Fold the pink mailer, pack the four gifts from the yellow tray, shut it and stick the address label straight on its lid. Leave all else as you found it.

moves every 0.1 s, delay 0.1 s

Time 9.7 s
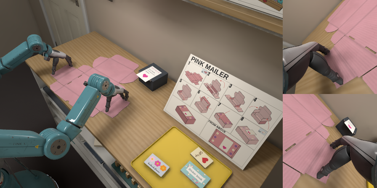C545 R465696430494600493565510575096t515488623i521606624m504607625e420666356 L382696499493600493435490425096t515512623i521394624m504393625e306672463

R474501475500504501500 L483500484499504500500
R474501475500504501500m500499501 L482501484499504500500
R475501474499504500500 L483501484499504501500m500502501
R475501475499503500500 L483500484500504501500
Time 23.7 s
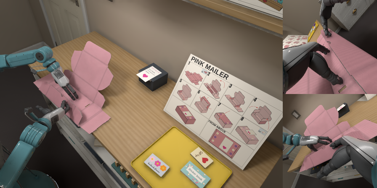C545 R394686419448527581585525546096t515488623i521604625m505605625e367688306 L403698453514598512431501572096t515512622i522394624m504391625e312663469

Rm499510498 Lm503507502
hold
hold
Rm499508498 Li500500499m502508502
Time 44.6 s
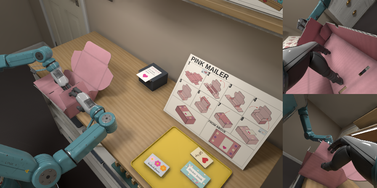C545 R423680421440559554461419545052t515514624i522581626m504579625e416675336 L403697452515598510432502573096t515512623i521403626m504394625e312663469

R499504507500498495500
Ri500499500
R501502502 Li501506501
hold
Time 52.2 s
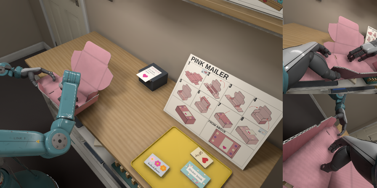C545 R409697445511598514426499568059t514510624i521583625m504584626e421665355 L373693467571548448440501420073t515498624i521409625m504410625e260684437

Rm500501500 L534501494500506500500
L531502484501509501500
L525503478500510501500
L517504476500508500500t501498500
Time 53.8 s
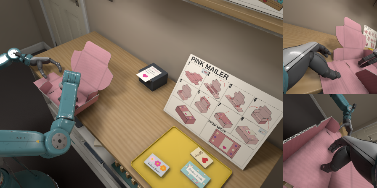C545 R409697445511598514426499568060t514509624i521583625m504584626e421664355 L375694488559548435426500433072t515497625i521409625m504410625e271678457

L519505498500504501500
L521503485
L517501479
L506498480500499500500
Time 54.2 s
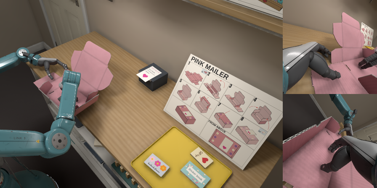C545 R409697445511598514426499568060t514509624i521583625m504584626e421664355 L383696485555548432422500437072t515497625i521409625m504410625e281677460

L494495480500498500500
L486492476500498500500
L486493472500498500500
L491497468500497500500e480508479
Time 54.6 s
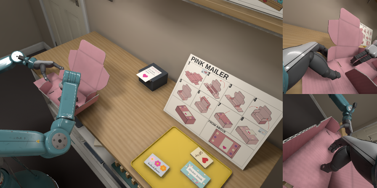C545 R409697445511598514426499568060t514509624i521583625m504584626e421664355 L380693476557548434424500435073t515497625i521407625m504410625e275679455

L500500467500495500500i500503500
L510502468499492500500
L519503473499489499500i500504501
L526503478500487499500
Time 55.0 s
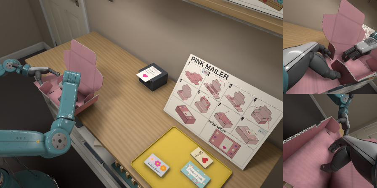C545 R409697445511598514426499568060t514509624i521583625m504584626e421665355 L381693463564548440431500427073t515497625i521409625m504410625e269683446

L529504485500489500500
L529506492500492500500i501501500
L522506497500495500500
Li501499499
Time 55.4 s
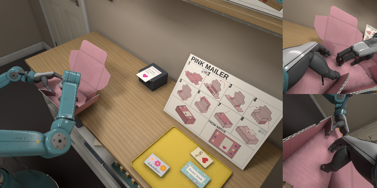C545 R409697445511598514426499568060t514509624i520583625m504584626e421665355 L393694457572547450442501418071t515497625i521411626m504410625e279689433

L503502501t500501500i500498500
Lm500499501
L495500503500503500500
L483498508500506501500
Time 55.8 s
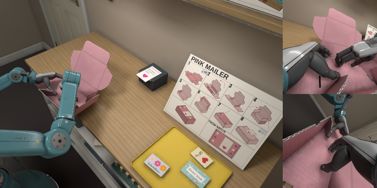C545 R409697445511598514426499568060t514509624i520583625m504584626e421665355 L394695457572547450443501418072t515497625i522409626m504410625e281690431

R502511499 L472495514500508501500t500502499m500499500
L465493518500510500500
L468490522498508499500
L476487525496503497500t500500501e480486519
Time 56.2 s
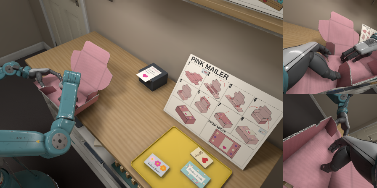C545 R409697445511598514426499568060t514509624i521583625m504584626e421665355 L381692463566548442433501426074t515498624i521409626m504409626e270685442

L486483523492500494500t500499501e491493510
L496479518486500491500e501498504
L503478513483500489500t500499500e508502501
L506479510484499488500
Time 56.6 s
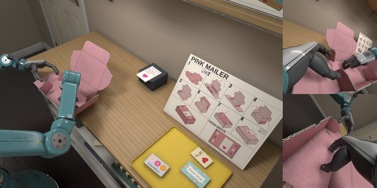C545 R409697445511598514426499568060t514509624i521583625m504584626e421664355 L376683471569532435432496426073t515498625i521409626m504409626e265681448

L505484508486499490500
L504489506490499493500
L503494504494500496500
L502498502498500499500
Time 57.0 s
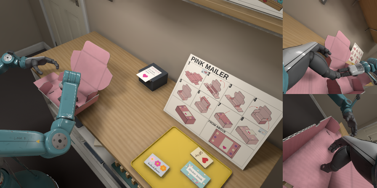C545 R409697445511598514426499568060t514509624i521583625m504584626e421665355 L378676474573510432432492427073t515497625i521409626m504409626e269683447

hold
hold
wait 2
Lt500501500i500497499
Lt500511499i500487496m500493498
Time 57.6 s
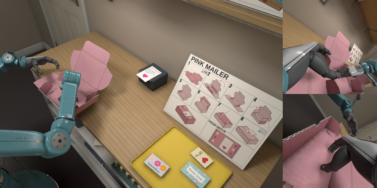C545 R409697445511598514426499568060t514509624i521583625m504584626e421664355 L378675474573510432432492427073t515497625i521409626m504409626e269683447

Lt500525494i500476491m500480494
Lt501531487i500467484m500469488
Lt500528485i499476488m500470486
Lt498516488i500484489
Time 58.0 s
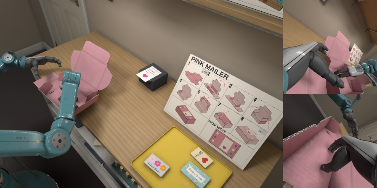C545 R409697445511598514426499568060t514509624i521583625m504584626e421664355 L378675474573510432432492427096t516524617i521381614m504385618e269683447

Lt499508492m500490493
hold
hold
L511502492
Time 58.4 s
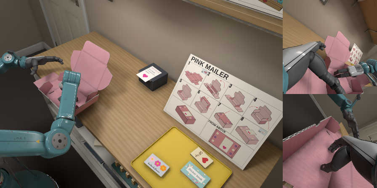C545 R409697445511598514426499568060t514509624i521583625m504584626e421664355 L378675474573510432432492427096t515536607i521371607m504370609e269683447

L521504483
L526505478
L527505477
L521507481
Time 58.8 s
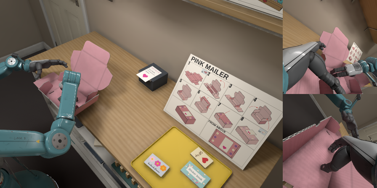C545 R409697445511598514426499568060t514509624i521583625m504584626e421664355 L386677466572510432432492427096t515536607i521371607m504370608e273685445

L513508487
L503509491
L496507491
L489503488
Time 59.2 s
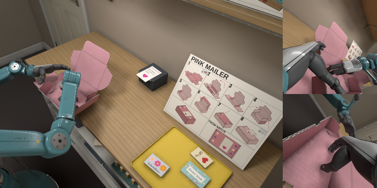C545 R409697445511598514426499568060t514509624i521583625m504584626e421664355 L390680460573510432432492427096t515536607i521371607m504370608e277686441

L485500486500501500500
L484502486500503499500
L485506489500506499500
L486509493501509497500
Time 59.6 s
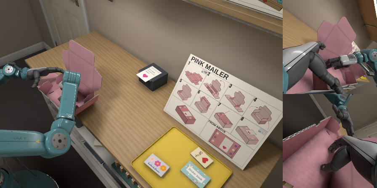C545 R409697445511598514426499568060t514509624i521583625m504584626e421664355 L384680454571509430430493429096t515536607i521371607m506369608e270686438

L488512497504509495500m498501500
L493514500507505493500m497501500
L499515499509500491500m496501500
L505512495506491494500m495501501
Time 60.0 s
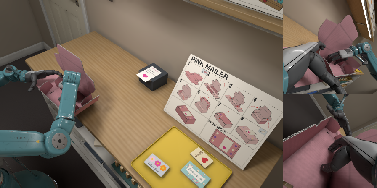C545 R409697445511598514426499568060t514509624i521583625m504584626e421664355 L379684452565510425424506435096t515536607i521370607m507369608e269687436

L510507491501483498500
L513505491499479500500m494501501
L515504493498479500500e497502474
L514504497498483500500m493502501e499501486
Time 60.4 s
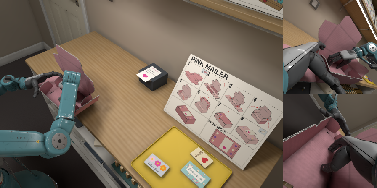C545 R409697445511598514426499568060t514509624i520583625m504584626e421664355 L384686450582510443443514419096t515536607i521370607m507369608e270689423

L511504500498489500500e502501491
L507504501498494500500t501501499e504501494
Lm493500500
Lm493500500
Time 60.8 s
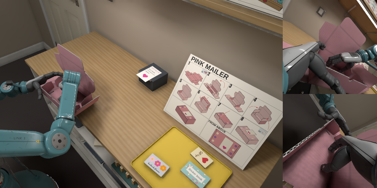C545 R409697445511598514426499568060t514509624i520583625m504584626e421664355 L388685449589508456455515412096t515536606i521370607m506370609e270689419

Lm492500500
R502509499
R503497497498500500500
R504481495498500501500 Lt500499500
R503460495499501502500t500499500i501501500
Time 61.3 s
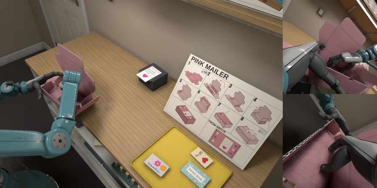C545 R409696444511599513426499567060t515510624i521584625m504584626e422664355 L388685450589509456455515412096t516537606i521370607m505370608e270690418

R504450493499501503500
R509456488499500504500 Lm492500500
R516465482499500505500
R525471472498500507500 Lt499500501
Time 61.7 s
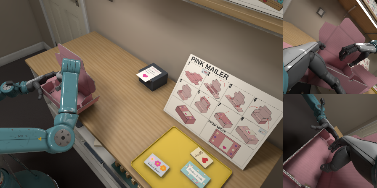C545 R412677439506599512427496568061t515509624i521585625m504584626e426658355 L388685449589509456455515412096t516536605i521370607m505370608e270690418

R532474465498499508500
R536476460499499509500 Lm492500499
R538479458500499510500
R540488458504499512500 Lm491500499
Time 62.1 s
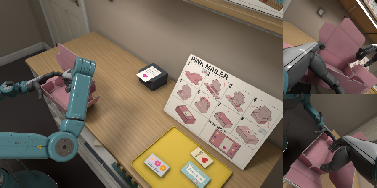C545 R425665424494599511427489568061t515509624i521585625m504585626e433653346 L388685449589509456455515412096t515536606i521370607m505369608e270690418

R541499458507500513500
R542507457510500513500
R540511459511500513500 Lt501500500m492501501
R530515470510500512500
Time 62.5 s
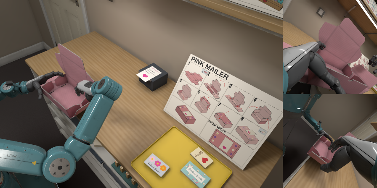C545 R442664406476594523431467564061t515509624i521585625m504585626e435654331 L388685449589509456455515412096t515536606i521370607m504369607e270690418

R518519482509500510500
R507528494509500510500 Lm492502500
R499536502509500510500
R495535506509500510500 Lt500500499
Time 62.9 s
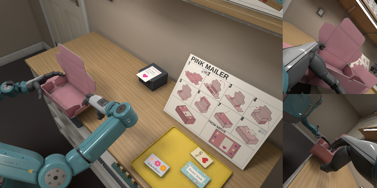C545 R448674400461584537438446558061t515509624i521585625m504585626e433658326 L388685449589509456455515412096t515536607i521370607m504370608e270690418

R493527508507500508500
R489512511505500505500
R486500513502500503500 Lm492501501
R485493515502500502500
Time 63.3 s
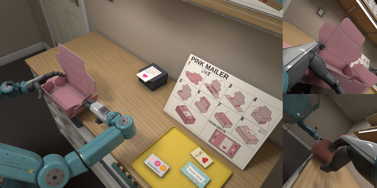C545 R443682404452576545445435552061t515509624i521585625m504585626e428664329 L388685449589509456455515412096t515537605i521370607m504370608e270690418

R485492516502500502500 Lt500499501
R484493516502500503500
R483495516502500503500
R483497517503500503500
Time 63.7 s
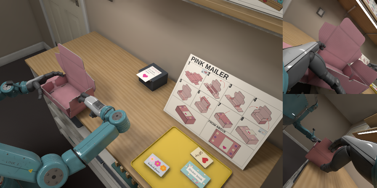C545 R436678410450573547447432550061t515509624i521585625m504584626e425667331 L388685450589509456455515412096t516536606i521370607m504370608e270690418

R483499517503500503500
R484502516503500503500
R484504516502500502500
R485506516502500502500 Lt499500500
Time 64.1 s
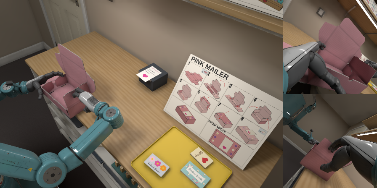C545 R429678417447569549450427547061t515509624i521585625m504584626e422670334 L388685449589509456455515412096t516536606i521370607m504370608e270690418

R486508515503500503500
R487510515503500503500
R488509514502500502500m500502500
R492506509m500503500
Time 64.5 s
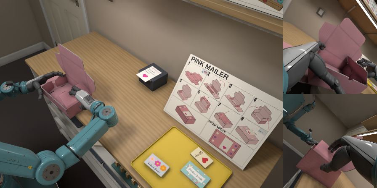C545 R423681423444565552453424544061t515509624i521585625m504583625e418673338 L388685449589509456455515412096t515536606i521370607m504370608e270690418

hold
Lm493500499
Lt501500500
R500502501499500500500i500496500m500498500
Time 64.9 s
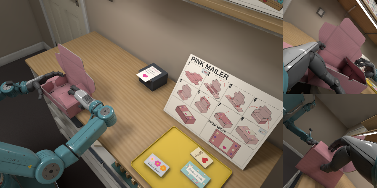C545 R422682425444564552453423544062t515508624i521585625m504585625e417674339 L388685449589509456455515412096t515536606i521370607m504370608e270690418

R499502502497500497500i500494500m500495500e504497497 Lt501501500
R498503503494500494500
R497504503492500492500i500495500 Lm493501501
R497505503491500491500i500496500m500495500
